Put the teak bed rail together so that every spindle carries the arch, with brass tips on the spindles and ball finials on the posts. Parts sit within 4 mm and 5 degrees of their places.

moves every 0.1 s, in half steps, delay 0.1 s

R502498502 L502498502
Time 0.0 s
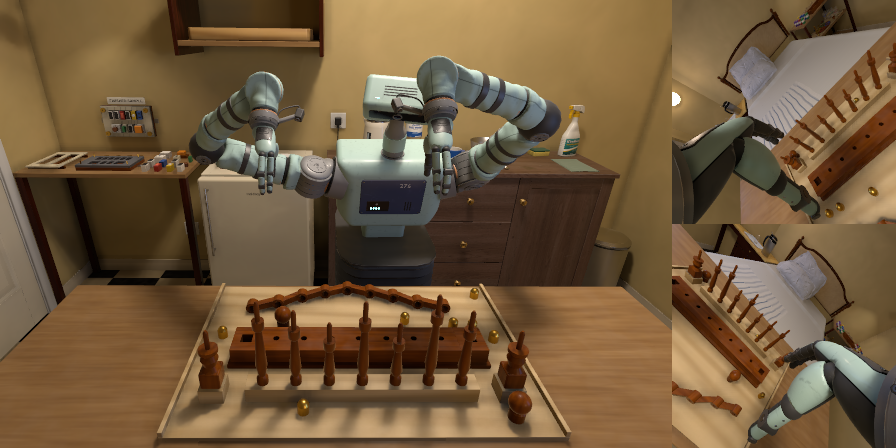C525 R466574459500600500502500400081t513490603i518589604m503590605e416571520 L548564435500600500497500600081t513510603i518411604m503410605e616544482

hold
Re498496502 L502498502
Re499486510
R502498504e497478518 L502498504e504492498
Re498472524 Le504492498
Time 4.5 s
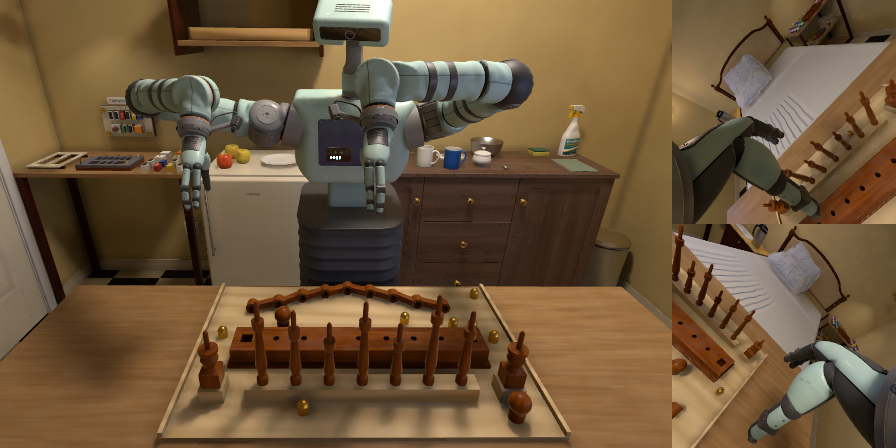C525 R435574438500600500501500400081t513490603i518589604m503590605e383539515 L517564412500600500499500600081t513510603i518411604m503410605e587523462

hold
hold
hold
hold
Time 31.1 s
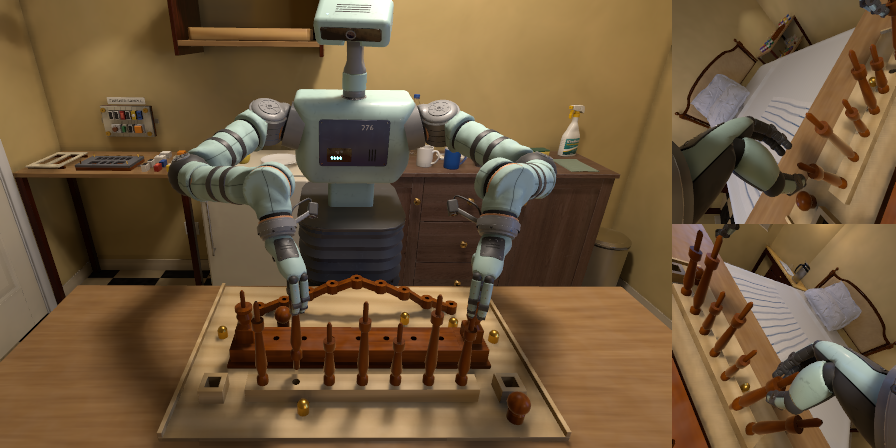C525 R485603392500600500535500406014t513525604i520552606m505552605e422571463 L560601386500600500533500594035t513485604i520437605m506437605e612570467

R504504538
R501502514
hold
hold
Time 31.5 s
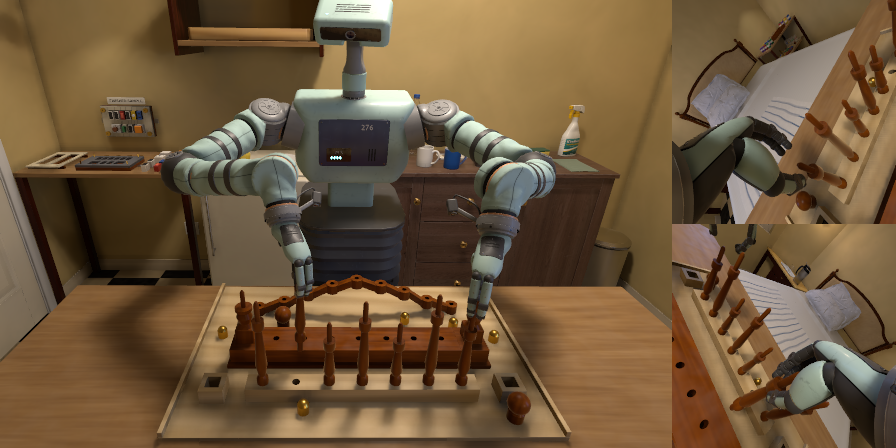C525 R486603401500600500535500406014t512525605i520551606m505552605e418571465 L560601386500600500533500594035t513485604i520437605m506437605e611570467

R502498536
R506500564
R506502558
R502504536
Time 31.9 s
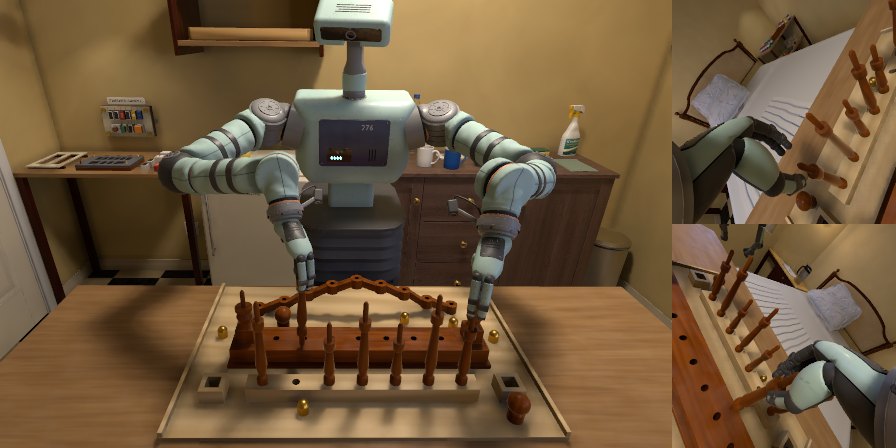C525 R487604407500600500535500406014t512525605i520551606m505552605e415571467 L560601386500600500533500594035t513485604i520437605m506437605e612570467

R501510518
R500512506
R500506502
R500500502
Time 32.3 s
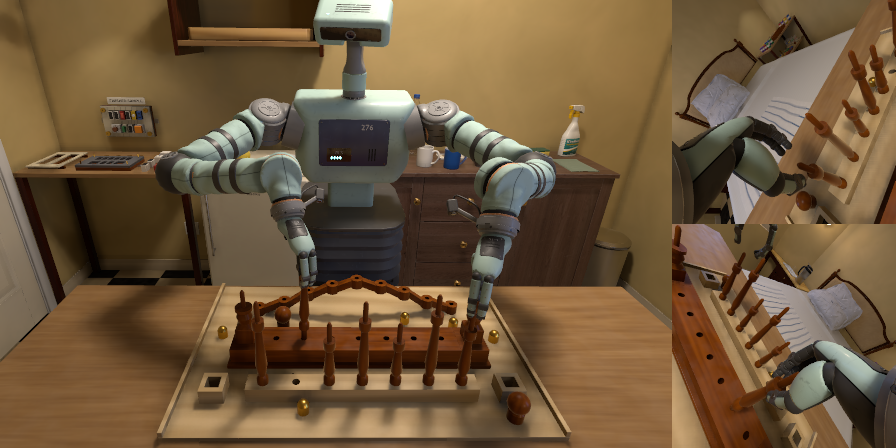C525 R487606412500600500535500406014t512525605i520552606m505552605e414573468 L560601386500600500533500594035t513485604i520437605m506437605e611570467

hold
hold
R496514504498500496500
R492530504498500494500
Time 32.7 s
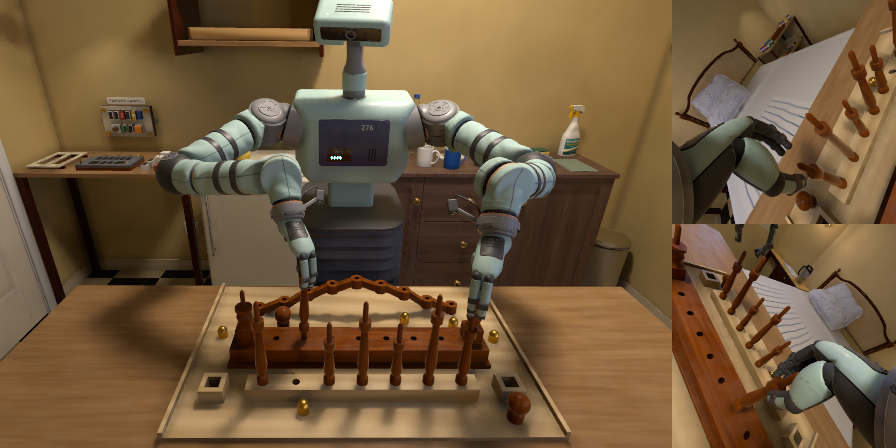C525 R487607412500600500535500406014t512525605i520552606m505552605e414573468 L560601386500600500533500594035t513485604i520437605m506437605e611570467

R492526503
R496514502
hold
hold
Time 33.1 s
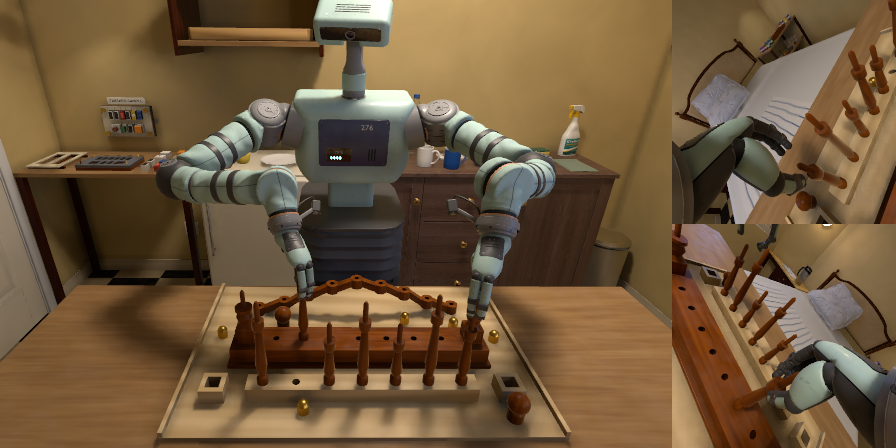C525 R486612412503600499535498406014t512525605i520551606m505552605e412577471 L560601386500600500533500594035t513485604i520437605m506437605e611570467

R500498502
hold
Rt501509497i499494498m500496498
Rt500503499i500498499m500499499
Rt500499500i500501500m500501500
Rt500499500i500502500m500502500
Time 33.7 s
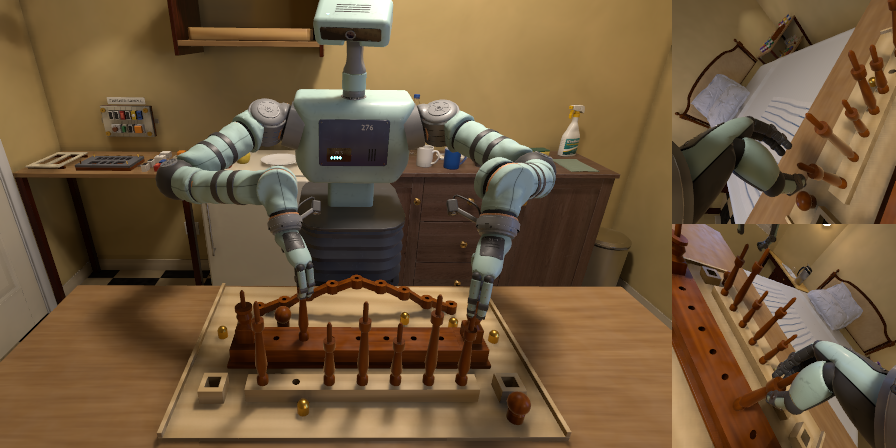C525 R486612412503600499535498406015t512524604i520551606m505552605e412577471 L560601386500600500533500594035t513485604i520437605m506437605e611570467

Rt500499500i500502500m500502500
Rt500498500i500503500m500503500
Rt500495500i500507500m500505500
Rt500495500i499507500m500506500
hold
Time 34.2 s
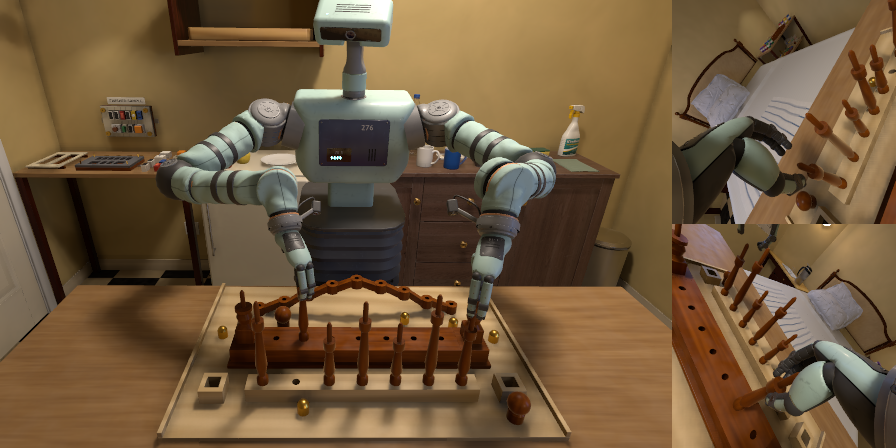C525 R486612412502600499535498406022t512521605i521556606m505556605e412577471 L560601386500600500533500594035t513485604i520437605m506437605e611570467

Rt501499500
hold
hold
R500492502t500498500i500502500m500503500
R500464502t500497500
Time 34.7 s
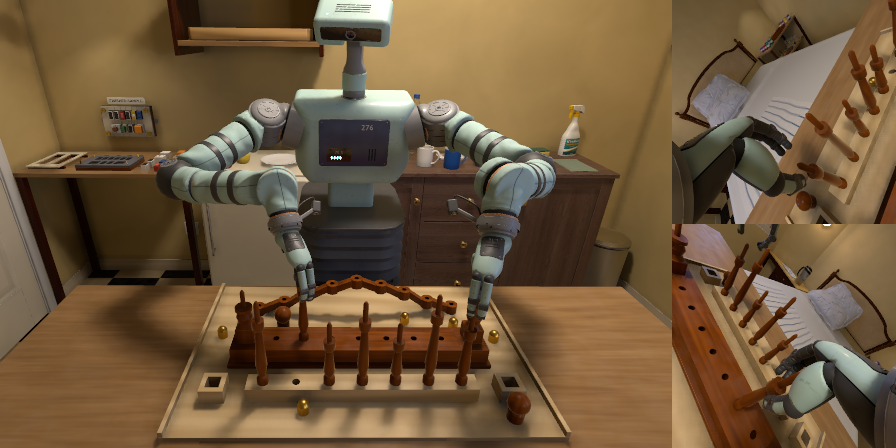C525 R486612412503600499535498406030t513518605i520561606m505560605e412577471 L560601386500600500533500594035t513485604i520437605m506437605e611570467

R500434500
R507420490
R516424473
R529458450500498502500
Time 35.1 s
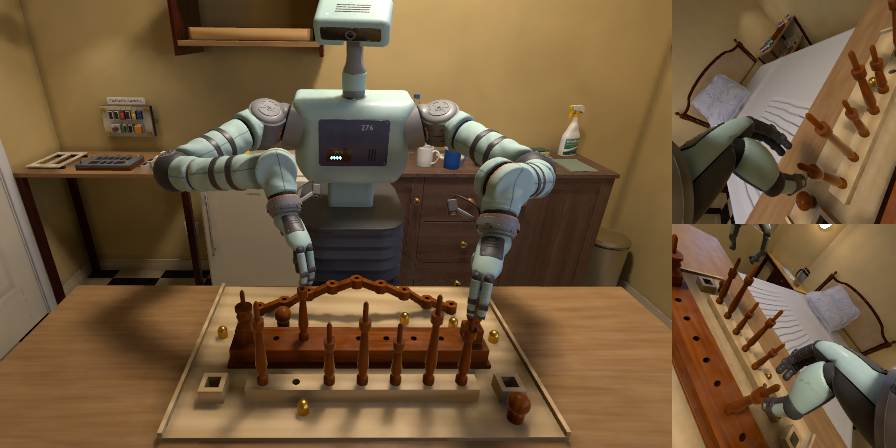C525 R487601411503600499535498406035t513516605i520563606m505563605e413570468 L560601386500600500533500594035t513485604i520437605m506437605e611570467

R538496429
R541524423500500502500
R538538429
R532544440498500502500
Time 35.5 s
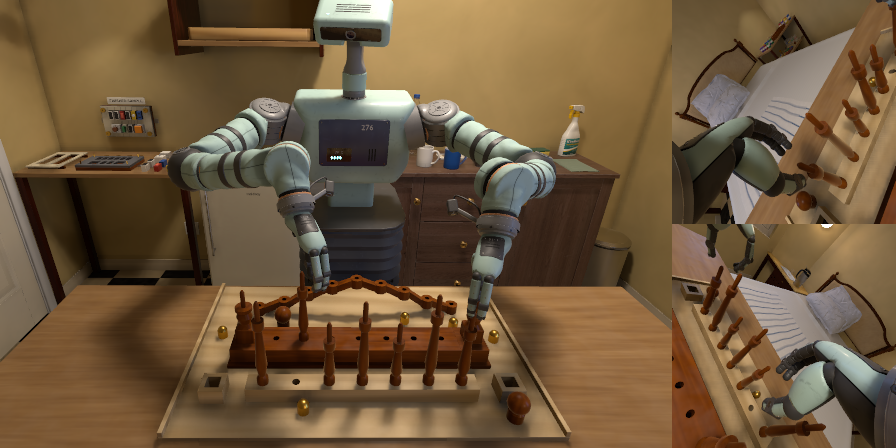C525 R494598397501600500535500406035t513515605i520563606m505563605e425568461 L560601386500600500533500594035t513485604i520437605m506437605e611570467

R525544454
R513526477
R504508496
hold
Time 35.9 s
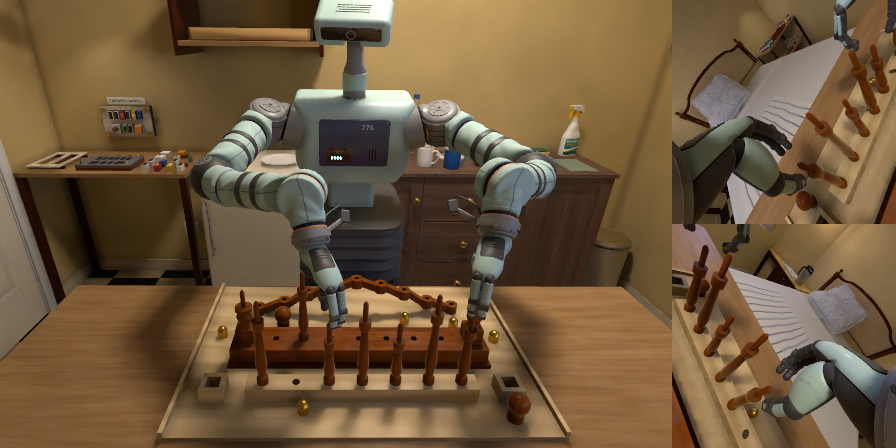C525 R500607386500600501535500406035t513515605i520563606m505563605e436571458 L560601386500600500533500594035t513485604i520437605m506437605e612570467

R498498502
R498500502 L498500502
R498516500500502500500 L498516502
R496536500 L496534504
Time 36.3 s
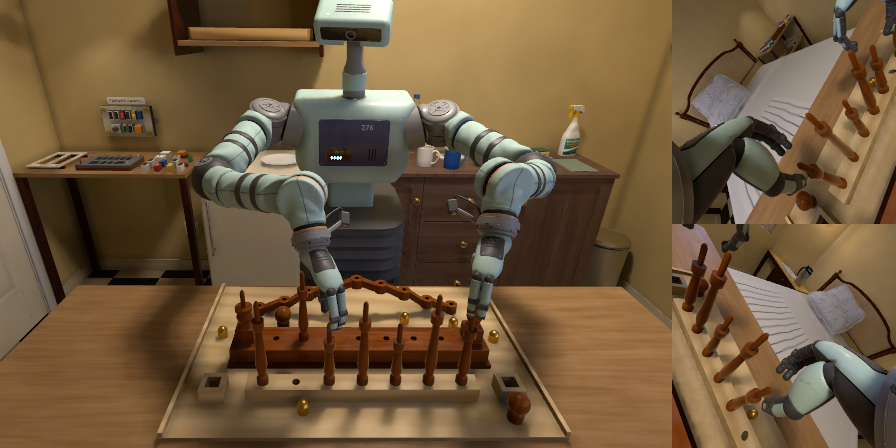C525 R500607386500600500535500406035t513515605i520563606m505563605e436572458 L560601386500600500533500594035t513485604i520437605m506437605e611570467

R496548500 L496548504
R498550502t500504500i500496500m500498500 L498552502t500497500i500502500m500502500
R498540502t500506500i500494500m500495500 L498540502t500495500i500505500m500505500
R500524502i500494500 L498522504
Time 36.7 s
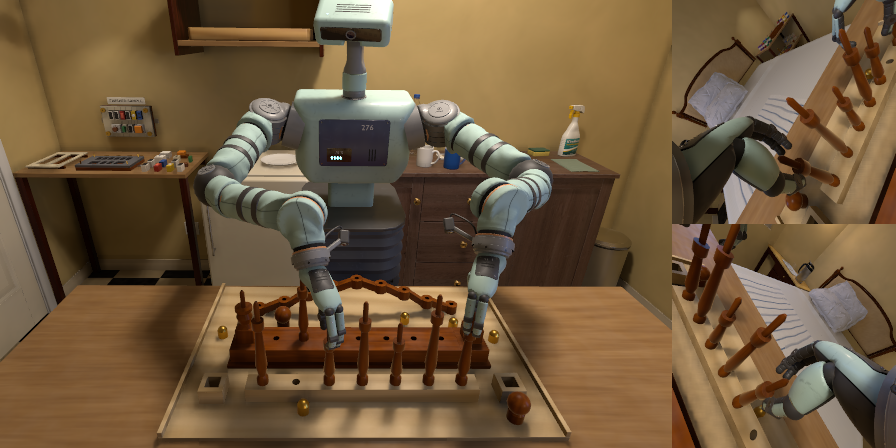C525 R499617386500600500535500406034t513516605i520562606m505563605e437577459 L559611386500600500533500594035t513484604i520437605m506437605e611575468

R500510504t500505500i500493500m500495500 L500508504t500496500i500505500m500505500
Rt500504500i500493500m500495500 Lt500497500i500505500m500505500
Rt500504500i500493499m500495500 Lt500497500i500505500m500505500
Rt500504500i500493499m500495500 Lt500496500i500505500m500505500
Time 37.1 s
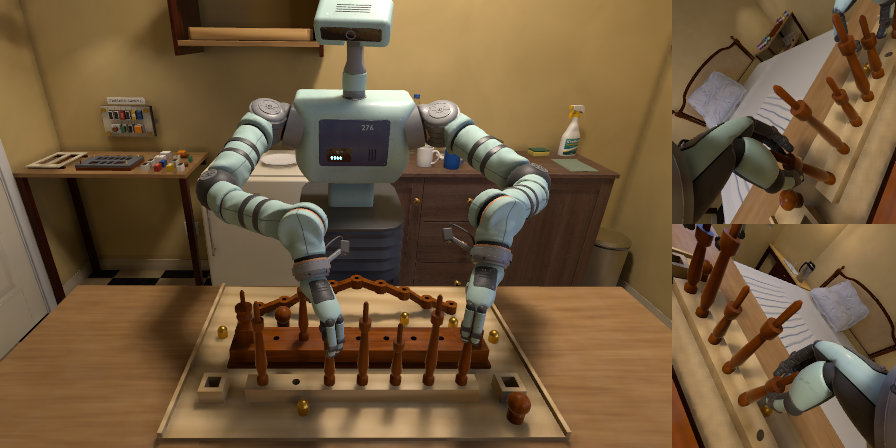C525 R499621386500600500535500406020t513522605i520554606m505556605e437579460 L559615387500600500533500594023t513479604i520444605m506443605e611577468

R498496502t500499500i500499499m500495500 Lt500496500i500505500m500505500
Rm500495500 Lt500496500i500505500m500505500
Rm500495500 Lt500499500i500501500m500501500
R498492502m500495500 L498494502t500495499i499502499m500501499
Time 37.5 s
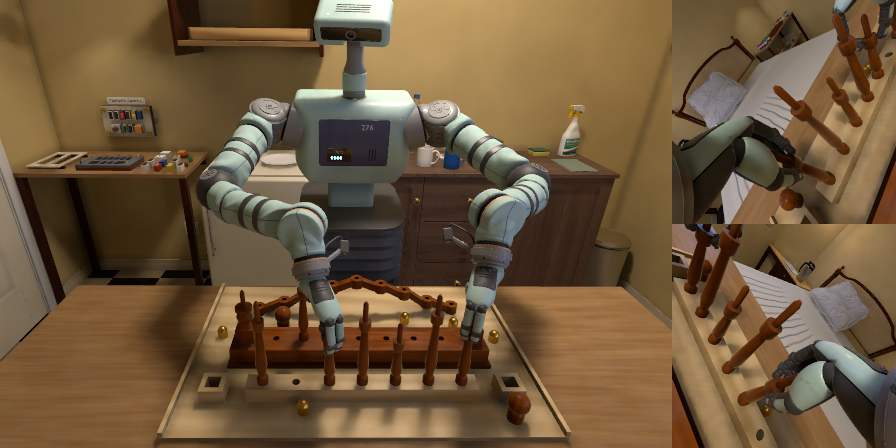C525 R499621386500600500535500406017t512521605i520552605m505550605e437579460 L559615386500600500533500594016t513477605i520448606m506448605e611577468

R498476502t500505499i500499500m500500499 L500476502t501490497i499503498m500503498
R496456504t501510498i500497500m500499499 L498454506t501488497i499505498m499504498
R479446515t500508499i500498500m500500499 L492444525
R460448527t500507499i499497499m500498499 L483444545i499506498m500506498
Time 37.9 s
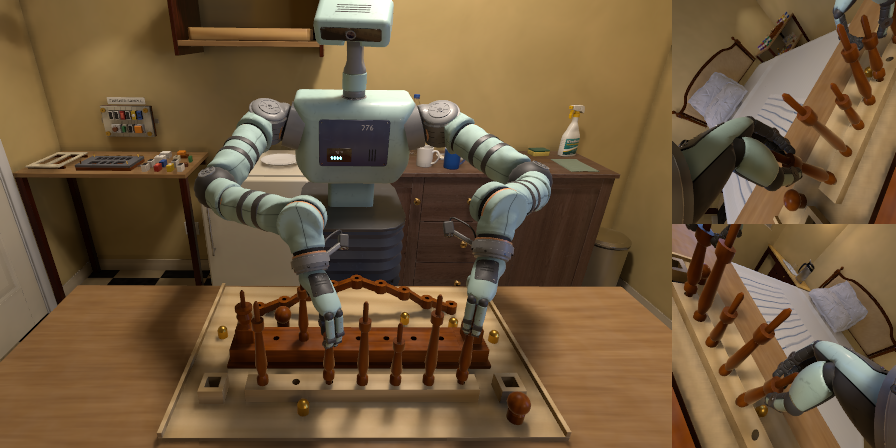C525 R499618386500600500535500406016t513522605i520552605m505549605e436577459 L559611386500600500533500594015t513476604i520448605m506448605e611574468

R440462536t500507498i499495498m500497498 L470454560
R427478543t501508498 L454468565
R421486543t501509497i499494498m500496498 L437472546
R422494541t501510497 L429476523
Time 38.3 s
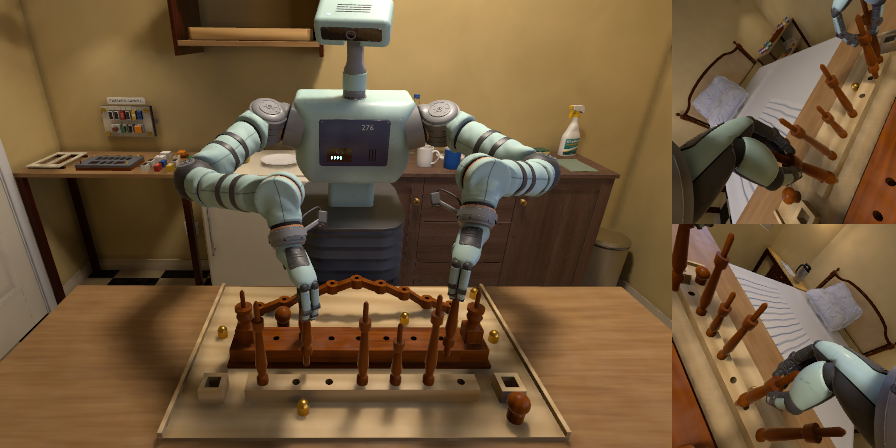C525 R487608393500600499535499406014t512524604i520552605m505548604e423574463 L553601398500600499533501594014t513476604i520449605m506448605e615570469

R436504536 L446504509
R452510527 L476532506
R475506516t501508498m500497499 L494528504
Rt501506499i499495499m500498500
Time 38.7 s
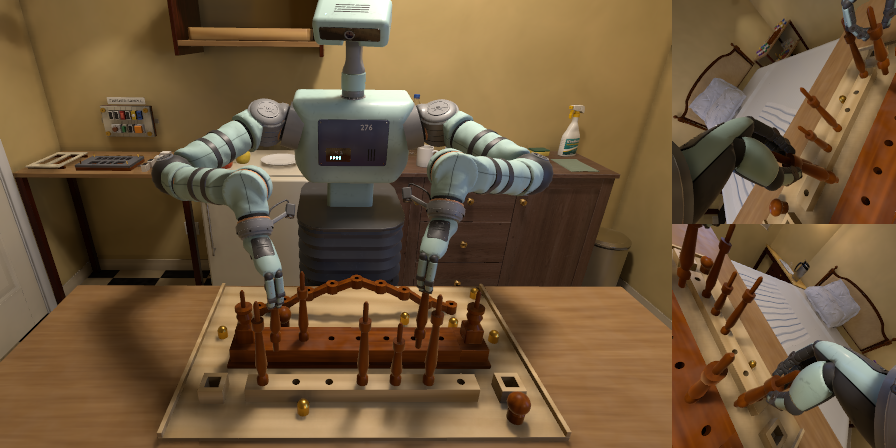C525 R473609400500600500535499406013t512524604i520552605m505548604e410574472 L542602401500600500533500594014t513476604i520449605m506448605e610571466

R502498504
Rm500498499
Rt502507498i499495498
hold
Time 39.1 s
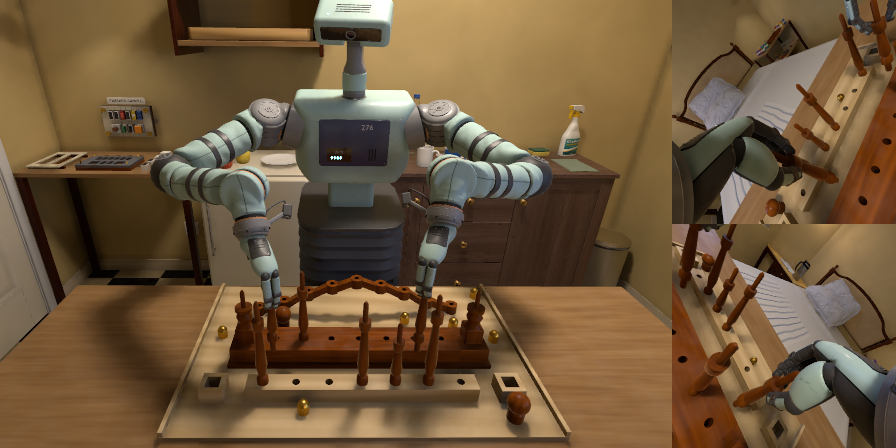C525 R472610401500600500535500406014t512524605i520552606m505548605e409574472 L542603401500600500533500594014t513476604i520449605m506448605e610572466

R499496518 L501498520
R501496548 L505498552
R502498558 L506498564
R501500544 L503500550
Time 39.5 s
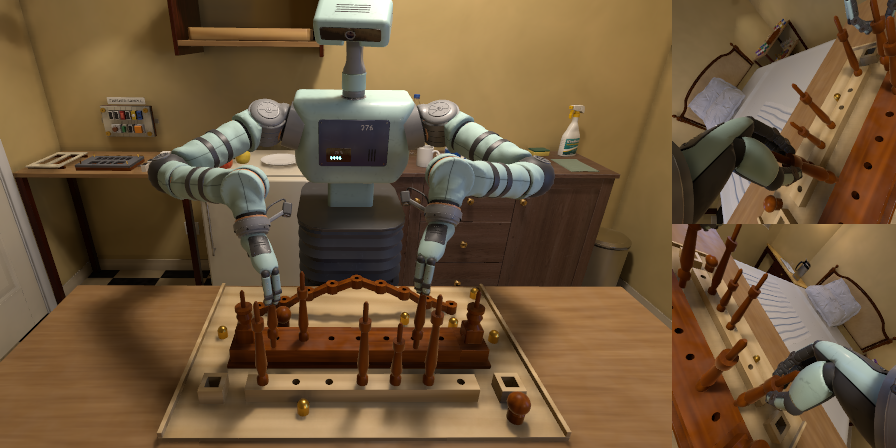C525 R472610405500600500535500406014t513524604i520552605m505548605e406574474 L542604406500600500533500594014t513476604i520449605m506449605e613572468

R500506524t501509498i499494498m500498499 L502506526
R501512508t501507499i499495499 L501512508
R500512502m500499500 L500512502
hold
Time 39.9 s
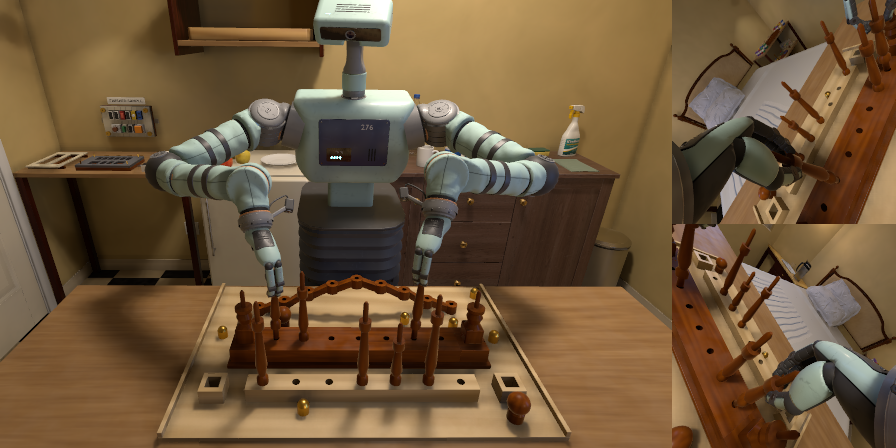C525 R472611411500600500535500406013t513524604i520552605m505548604e404575477 L543605413500600500533500594014t513476604i520449605m506448605e616573470

hold
hold
L500496502
R500500502 L500500500
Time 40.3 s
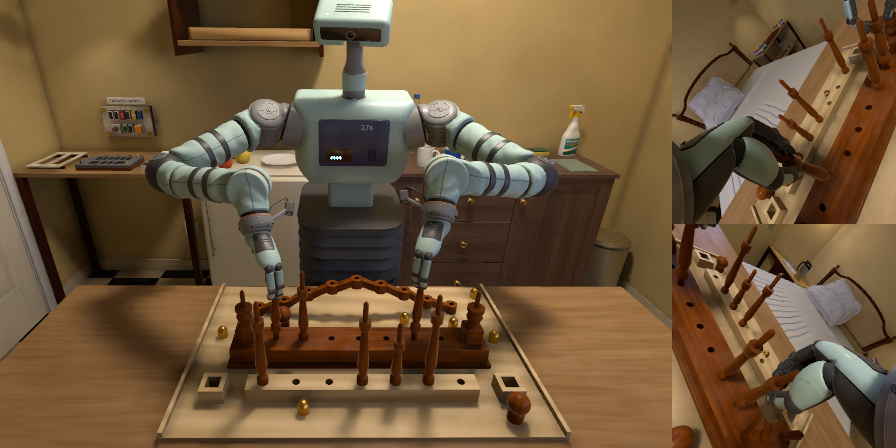C525 R472612411500600500535500406014t513524605i520552606m505549605e404575477 L543606413500600500533500594014t513476604i520449605m506449605e616573471

R500516506496500500500 L496516502500500498500
R501528510492500501500 L494530504500500496500
R501524508 L496524502i499505499
R500514504 L500512502
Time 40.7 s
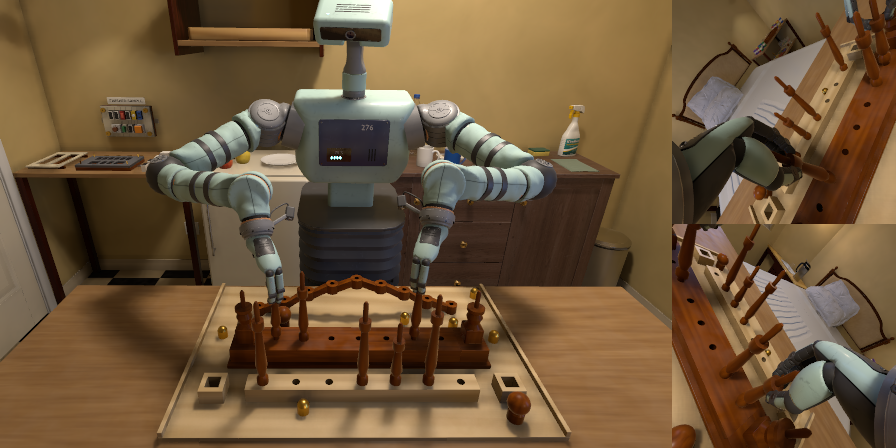C525 R472616412500600497534497406014t513524605i520552606m505549605e403578479 L542610413501600500533500594014t513476604i520449605m506449605e615575470

hold
hold
L500498502
hold
Rt500505498i499495498 Lt500492498i500504499m499504498
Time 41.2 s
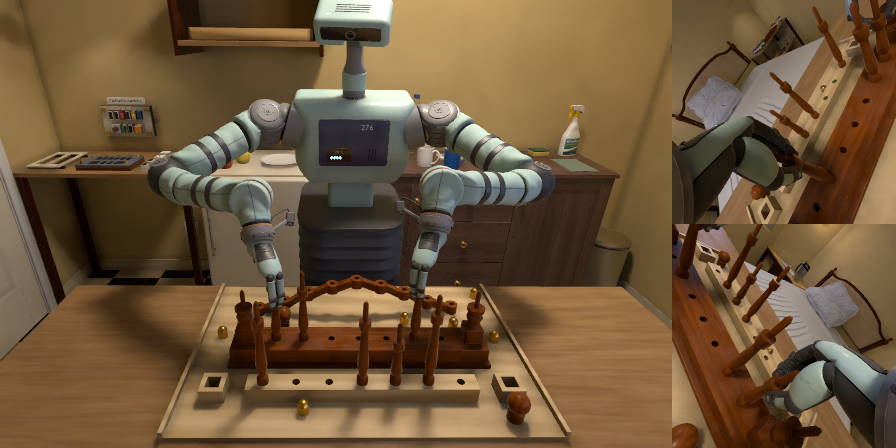C525 R472618412500600497535497406014t513524605i520552606m505549605e403579479 L542612413502600500533500594014t513476604i520449605m506448605e614577471

Rt500502500i500498500m500499500 Lt500497500i500501500m500501500
Rt500499500i500501500m500501500 Lt500501500i500499500m500499500
Ri500502500m500502500 Lt500501500i500498500m500499500
Rt500498500i500502500m500503500 Lt500502500i500498500m500498500
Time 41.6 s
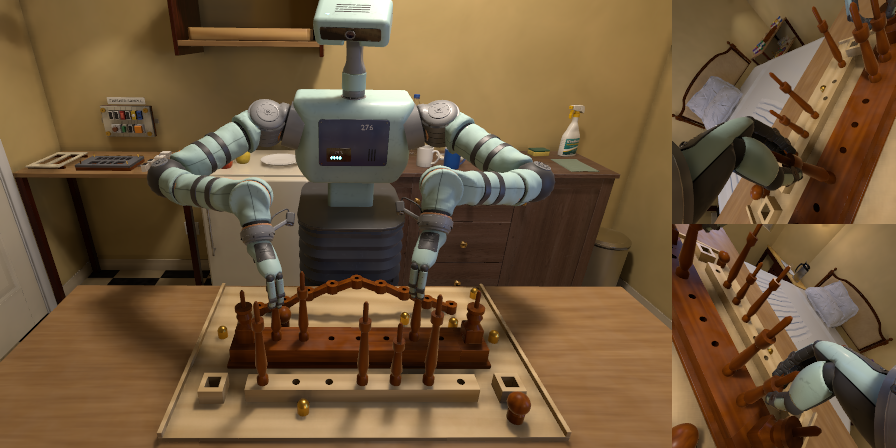C525 R472618412500600496535497406015t512523605i521553606m505549605e403579479 L542612413502600500533500594016t513477605i520448606m506448605e614577471

Rt500498500i500503500m500503500 Lt500502500i500497500m500497500
Rt500495500i500506500m500507500 Lt500505500i500493500m500493500
Ri500506500m500509500 Lm500493500
Lt500503500
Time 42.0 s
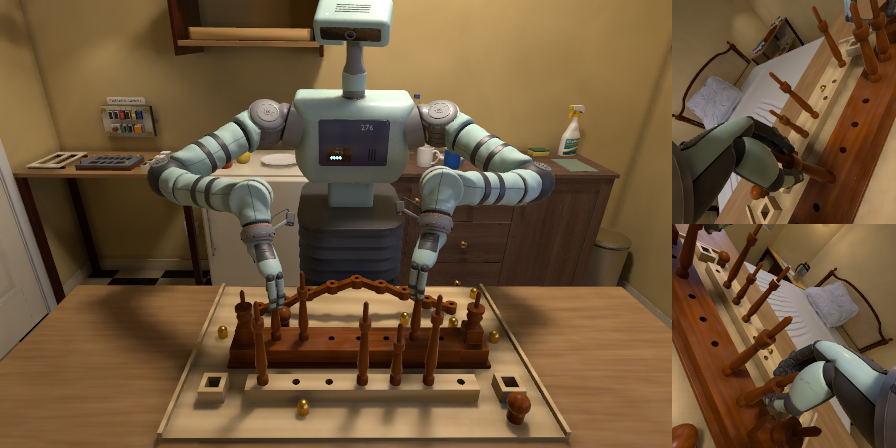C525 R472618412500600497535497406022t512520605i521556606m505553605e403579479 L542612413502600500533499594023t513479605i520444606m506444605e614577471

Rt500499500i499502500 Lm500498500
hold
hold
R502492502t500499500i500501500m500502500 L500492502t500501500i500498500m500499500
R502468502t500498500i500502500m500503500 L500464504t500502500i500497500m500497500
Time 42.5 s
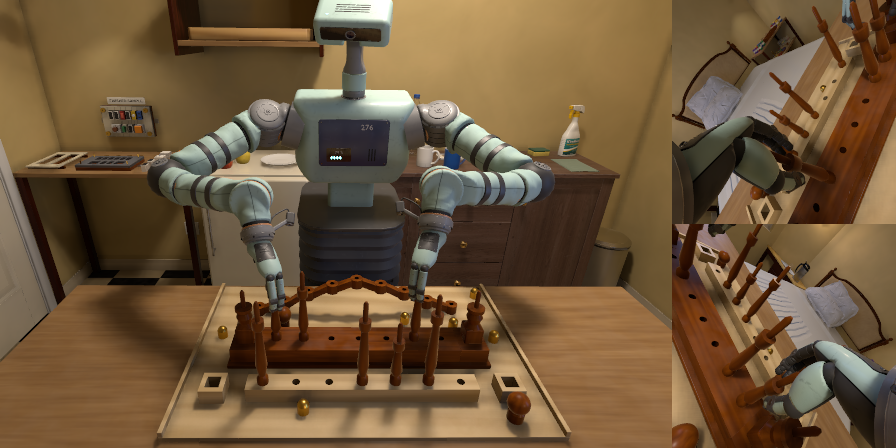C525 R472618412500600496535497406030t512518605i520561606m505560605e403579479 L542612413502600500533500594030t513482605i520440606m506439605e614577471

R500440502 L500434502m500498500
R498422496 L495420488
R499414484502500500500 L486424473
R498426462 L473458448500500502500
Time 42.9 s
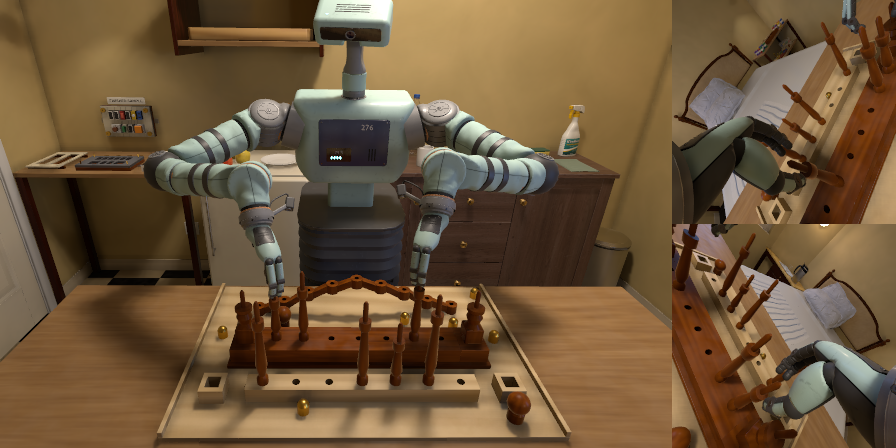C525 R472607412500600496535497406034t512516605i520563606m505563605e403573477 L542601412502600500533500594034t512484605i520437606m506437605e614570468

R494442440502500500500 L465498428
R493464424504500500500 L463526422
R493482418 L465538426498502502500
R493498426 L470544440
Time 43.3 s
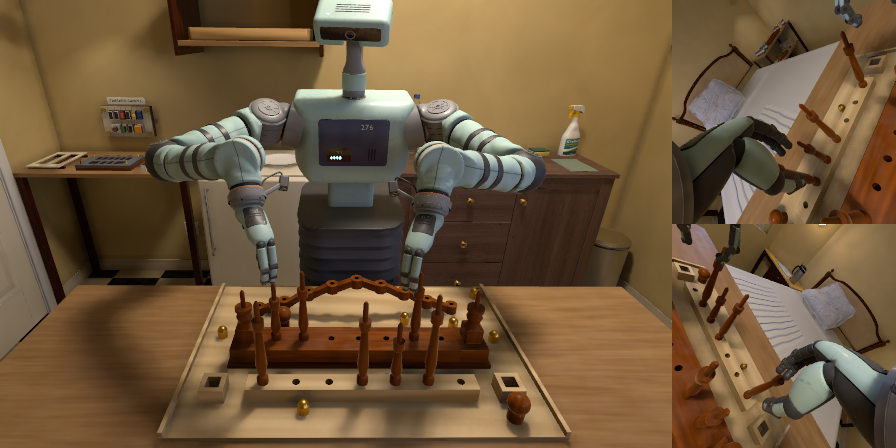C525 R471595399500600499535499406035t512516605i520563606m505563605e409566470 L535598397501600501533499594034t512484605i520437606m506437605e602568462

R494508442500500502500 L477542455
R498506468 L488526477
hold
L500500504
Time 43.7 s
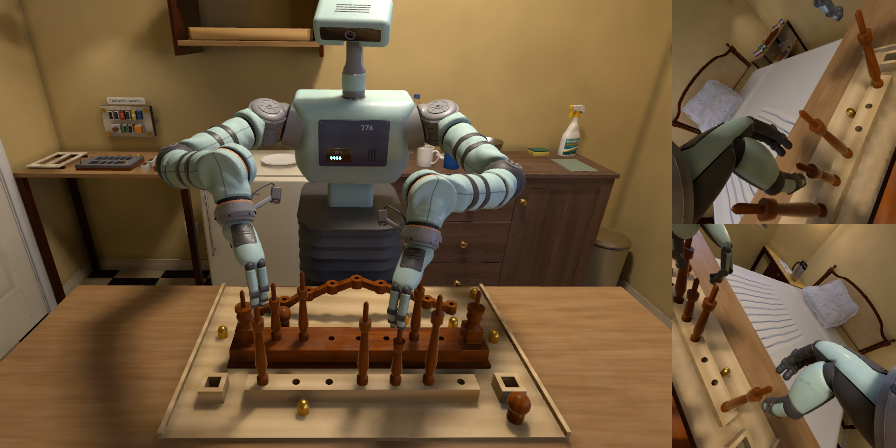C525 R470596386500600501535501406035t512516605i520563606m505563605e417566465 L529607386500600501534499594034t512484605i520437606m506437605e592572459

hold
R500502502 L500502502
R500518500 L502518500500498500500
R500534498498500498500 L502536500
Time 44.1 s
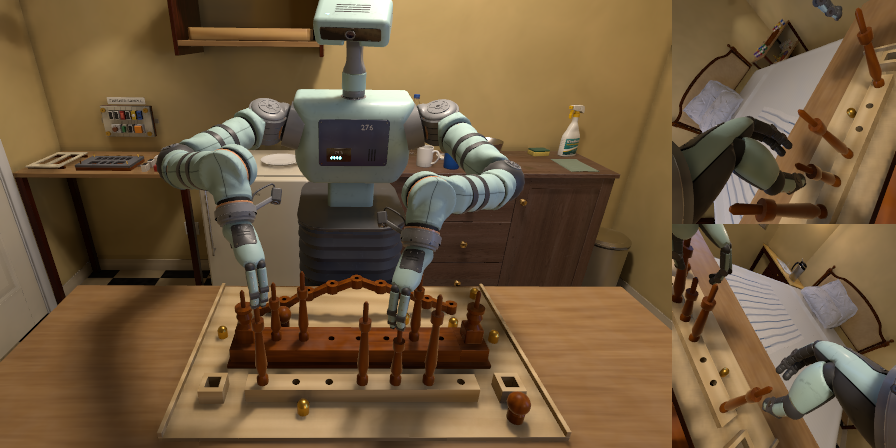C525 R470596386500600500535500406035t512516605i520563606m505563605e417567465 L529607387500600500534500594034t512484605i520437606m506437605e592572459

R500546500 L500548502
R500550502t501504500i500496500m500497500 L500552502t500496500i500504500m500503500
R500540504t501506500i500494500m500495500 L502540502t500494500i500506500m500505500
R502524504t500506500i500494500m500495500 L502522504t500494500i500506500m500505500
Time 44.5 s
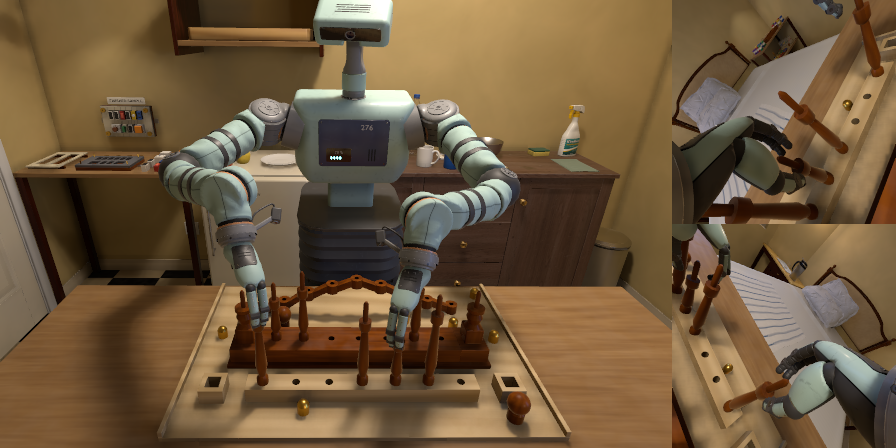C525 R469606385500600499535499406033t512517605i520562606m505563605e417572466 L529618386500600500533500594033t512483605i520438606m506438605e591578460

R502508502t500506500i500493500m500495500 L502508504t500494500i500506500m500506500
R500500502t500505500i500493500m500495500 Lt500495500i500506500m500506500
Rt500505500i500493500m500495500 Lt500495500i500506500m500506500
Rt500500499i500498500m500495500 L500498502t500495500i500506500m500506500
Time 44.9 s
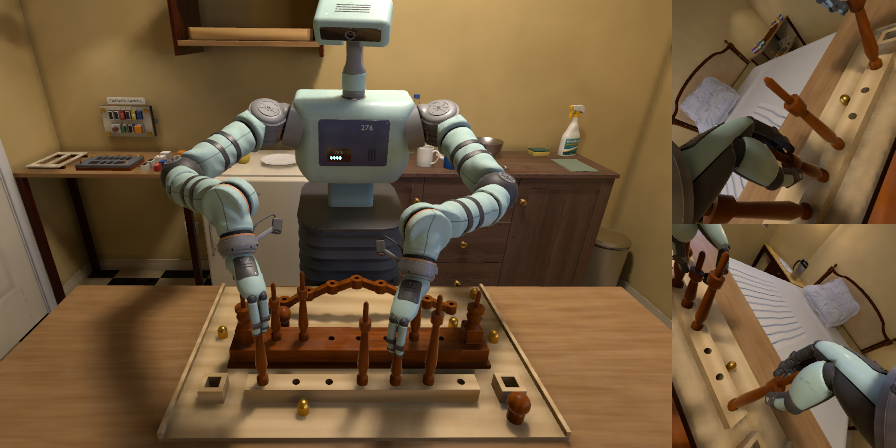C525 R470610386500600499535499406019t513524605i520554606m505556605e417574467 L529621386500600500533500594018t513476605i520446606m506445606e590579461

Rt500500499i500499499m500495500 Lt500497499i499502499m500501499
Rm500495500 Lt501493497i499503498m500502498
Rt501503500i500496499m500500499 Lt501488496i499504498m499504498
R502492502t501508499i499494499m500499499 L500492502t501488496i499505498m499505498
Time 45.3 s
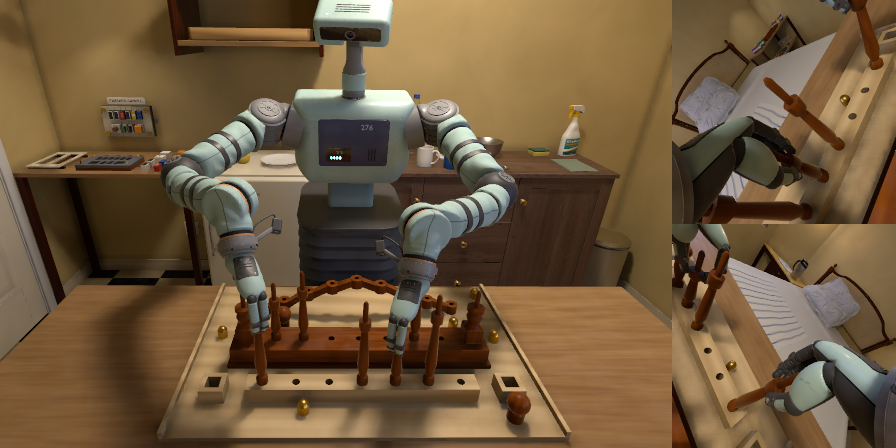C525 R469610386500600499535499406017t512522604i520552606m505551606e417574467 L529621386500600500533500594016t513476605i520448605m506447605e590579461

R500472504t501510498i499494499m500498499 L500466504t501489497
R504452506m500497499 L502438506
R527444516 L505414512
R552450529i499494498m500496498 L512404523
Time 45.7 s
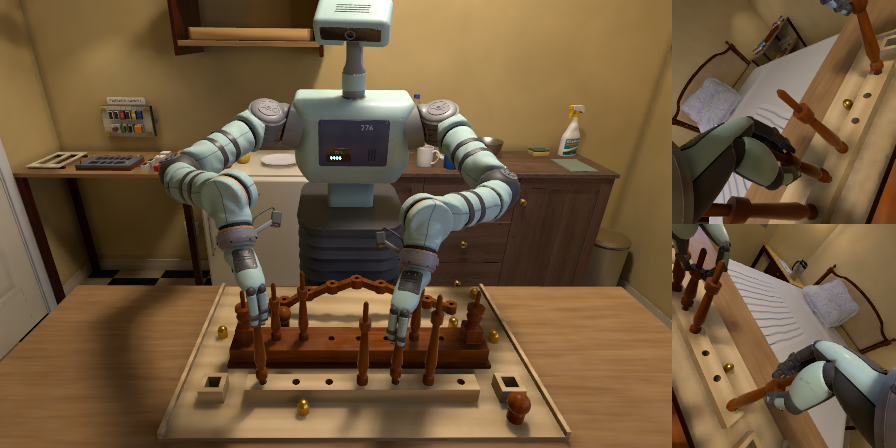C525 R470605386500600499535499406015t513524605i520551606m505551605e416572466 L529615386500600500533500594014t513474604i520448605m505447605e591576460

R571464538 L529424548
R583478543 L548452567
R587486545t501511497i499494498 L576472559
R585492545t501512497i499493498 L593486538
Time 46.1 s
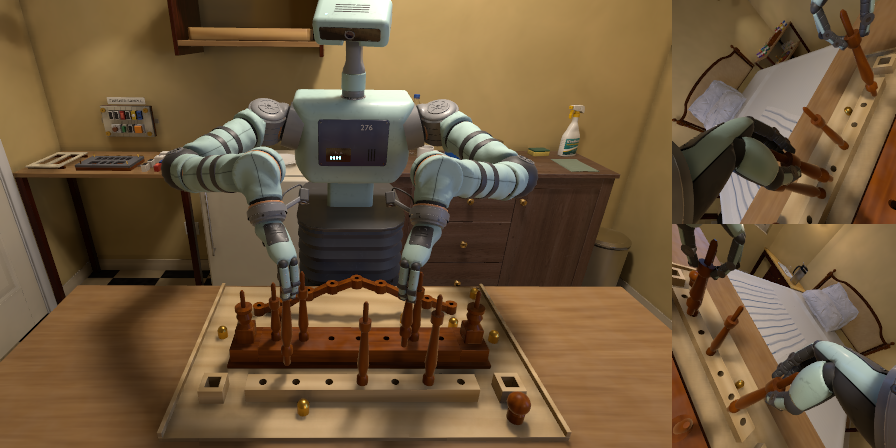C525 R484598393500600499535499406015t512524605i520551606m506551605e420568463 L535599395500600499533501594014t513474604i520448605m505447605e602570462

R571502538m500496499 L592508524
R552508529 L577532517
R527506516t501510497i498494498 L547552509
Rt501508498i498495498m499496498 L516560503500500500500
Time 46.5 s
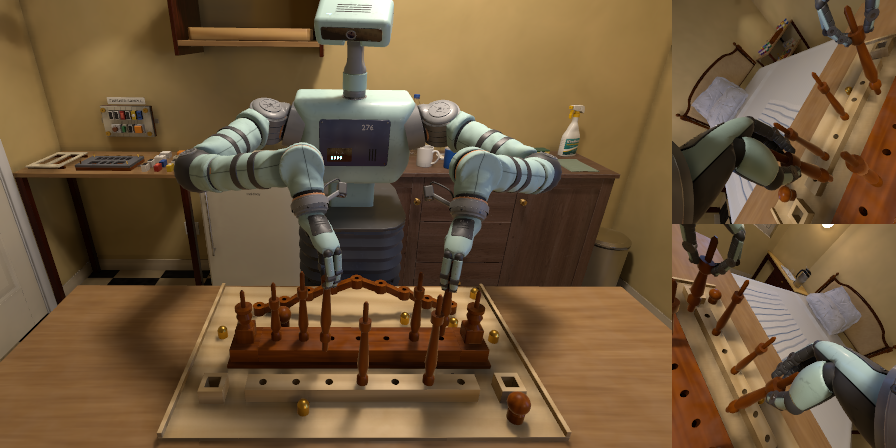C525 R499598400500600499535499406014t512524605i521550606m506551605e428568460 L554601401500600500533500594014t513474604i520448605m505447605e617571471

L500540502
R496498502
Rm500497499 L498498504
hold
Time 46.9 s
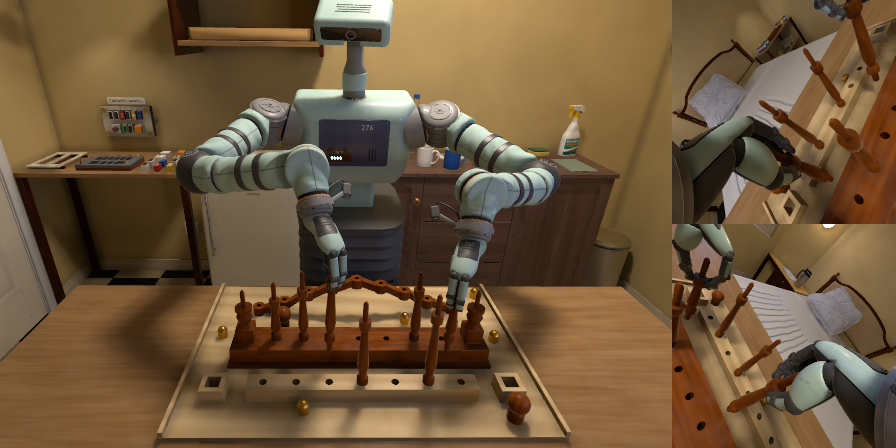C525 R500599401500600499535499406014t512524605i520551606m505551605e428569460 L556610401500600500533500594014t513474604i520448605m505447605e619576474

hold
hold
L498496502
hold
L498494502
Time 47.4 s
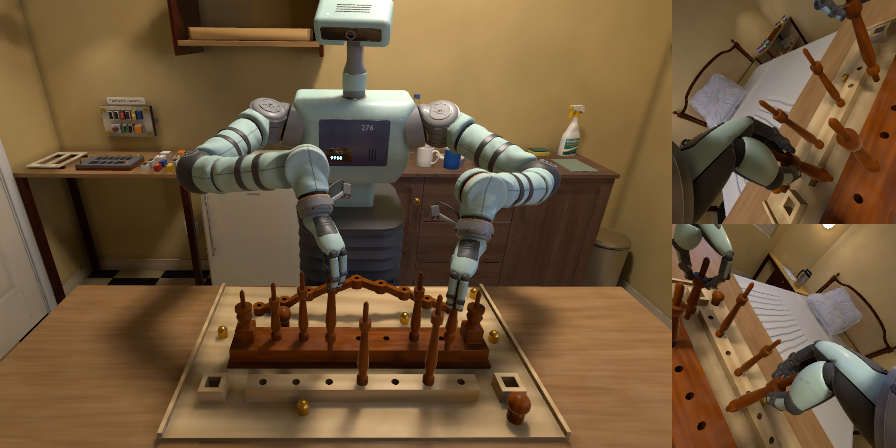C525 R501599401500600499535499406015t512524605i520551606m505551605e428569460 L556610402500600500533500594014t513474604i520448605m505447605e619576474

hold
hold
hold
R500498534 L498498534
R502498564 L500500564t500490498
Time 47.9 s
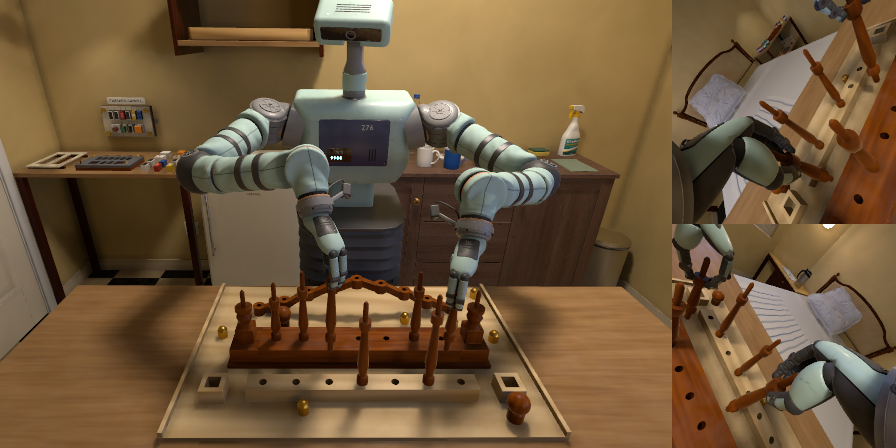C525 R500599401500600499535499406015t512524605i520551606m505551605e428569460 L556610402500600500533500594014t513474604i520448605m505447605e619576474

R502500558t502510498 L502500558
R500502538t502511497m500496498 L500502538
R501508518t502510498 L499510518
R500514504t501509498m500497499 L498512504
